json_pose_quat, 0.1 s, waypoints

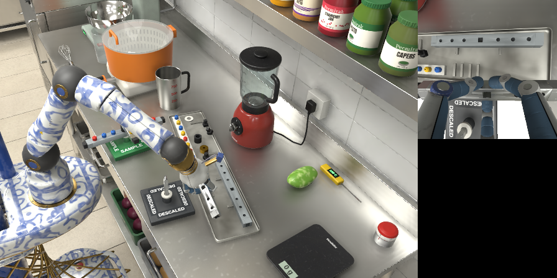R 484 -321 121, 46 9 -88, -57 -73 -38, 22, tips 0 -15 144, 12 4 143, -25 14 147. Base. Camera 27 -1113 1107, 38 65 -65, 87 -49 2
{"arm": {"position": [0.484, -0.321, 0.121], "rotation": [0.130, -0.906, 0.346, -0.206], "gripper": 0.022, "thumb": [0.000, -0.015, 0.144], "index": [0.012, 0.004, 0.143], "middle": [-0.025, 0.014, 0.147]}, "base": [0.000, 0.000, 0.000]}

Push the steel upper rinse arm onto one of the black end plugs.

{"arm": {"position": [0.421, -0.420, 0.079], "rotation": [0.066, -0.974, 0.213, -0.026], "gripper": 0.007, "thumb": [0.000, -0.013, 0.144], "index": [0.005, 0.008, 0.141], "middle": [-0.012, 0.006, 0.142]}}
